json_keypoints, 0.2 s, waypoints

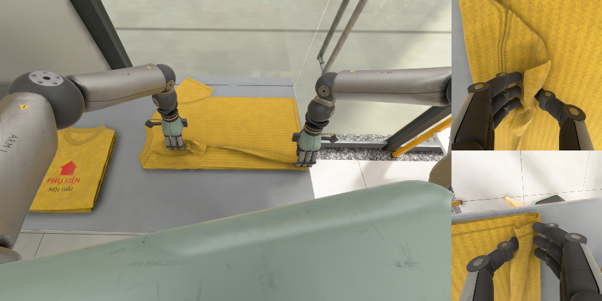R 392 -367 36, -28 6 -96, -94 19 29, 19, tips 0 -19 145, 23 18 147, 0 18 146, -23 18 147. L 564 94 34, -15 3 -99, 97 -20 -15, 16, tips 0 18 145, 23 -16 146, 0 -16 146, -23 -16 146. Base. Head -11 62. Camera 119 -15 753, 46 -9 -88, -20 -98 0
{"right": {"points": [425.9, -374.8, 150.9, 410.7, -370.9, 30.3, 373.8, -363.3, 41.6], "thumb": [0.0, -19.1, 145.0], "index": [23.0, 17.6, 146.6], "middle": [0.0, 18.0, 146.4], "ring": [-23.0, 17.9, 146.7]}, "left": {"points": [581.3, 90.1, 152.3, 581.3, 90.4, 31.0, 546.1, 97.6, 36.5], "thumb": [0.0, 17.7, 145.0], "index": [23.0, -16.3, 146.5], "middle": [0.0, -16.4, 146.2], "ring": [-23.0, -16.4, 146.5]}, "base": [0.0, 0.0, 0.000], "head": [-0.199, 1.082]}

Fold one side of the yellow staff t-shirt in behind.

{"right": {"points": [432.5, -375.8, 153.0, 425.6, -373.5, 31.0, 381.7, -364.4, 42.4], "thumb": [0.0, -24.1, 145.0], "index": [23.0, 22.6, 146.6], "middle": [0.0, 22.0, 146.4], "ring": [-23.0, 21.9, 146.7]}, "left": {"points": [592.1, 88.2, 153.8, 597.8, 87.4, 32.1, 556.9, 95.7, 37.4], "thumb": [0.0, 21.7, 145.0], "index": [23.0, -20.3, 146.5], "middle": [0.0, -20.4, 146.2], "ring": [-23.0, -20.4, 146.5]}, "head": [-0.196, 1.081]}
